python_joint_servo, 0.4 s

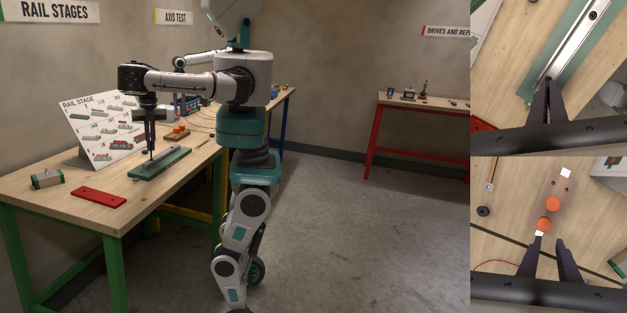R joints 117 76 -123 107 94 -81 118, 405 -415 122, 0 0 -100, 100 0 0, 28. L joints 97 27 -104 110 92 -78 -163, 397 81 103, 0 0 -100, -90 -44 0, 5. Torso joints 391. Base. Camera -37 1278 588, 7 -92 -38, -99 -10 5
right.servo_j([2.037, 1.335, -2.152, 1.865, 1.639, -1.419, 2.067])
right.gripper.move(0.028)
left.servo_j([1.684, 0.479, -1.808, 1.912, 1.605, -1.368, -2.839])
left.gripper.move(0.005)
torso.move(0.391)
base.move(0.000, 0.000, 0.000)

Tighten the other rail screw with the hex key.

right.servo_j([2.035, 1.335, -2.154, 1.865, 1.638, -1.416, 2.068])
left.servo_j([1.699, 0.482, -1.814, 1.916, 1.615, -1.359, -2.149])
left.gripper.move(0.000)
torso.move(0.392)
